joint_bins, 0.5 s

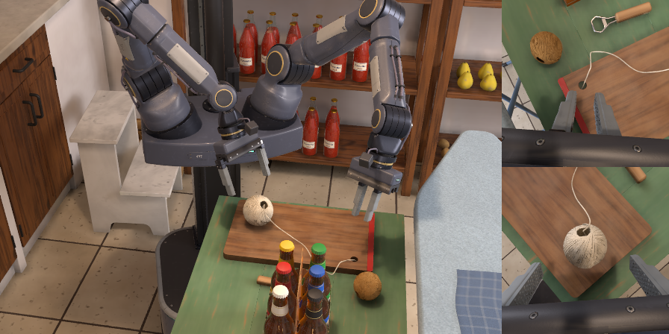R joints -19 35 19 120 111 -29 59, 404 25 913, 34 23 -91, 56 -83 0, 110. L joints 25 40 24 81 -22 49 -49, 590 260 925, 24 -28 -93, -77 -64 0, 22. Torso joints 503. Base. Camera 1714 -189 1884, -81 14 -57, 17 99 0

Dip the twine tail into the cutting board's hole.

128 127 129 128 129 127 127 255 128 128 128 128 128 128 128 51 128 128 128 128
